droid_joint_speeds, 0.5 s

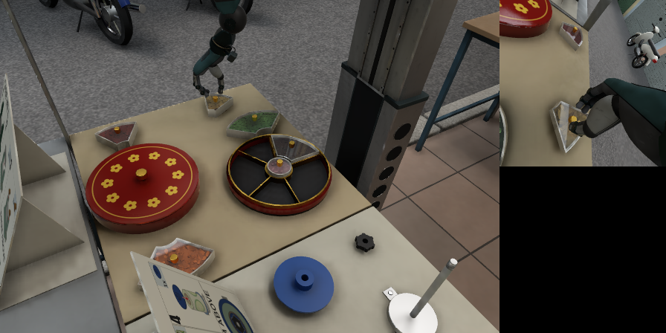R joints 36 83 107 -35 -7, 377 -218 71, -20 6 -98, 85 -49 -21, 29, tips 15 24 125, 23 68 125, 6 68 125. Torso joints 965. Base. Camera 700 705 701, -31 -64 -70, -90 44 1

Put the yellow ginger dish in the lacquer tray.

[0.03, 0.17, 0.04, -0.52, 0.20, 0.76, 0.000, 0.004, -0.001, 0.001, -0.005, 0.000, 0.001, -0.002, -0.001, 0.000, 0.000, 0.000, 0.000]
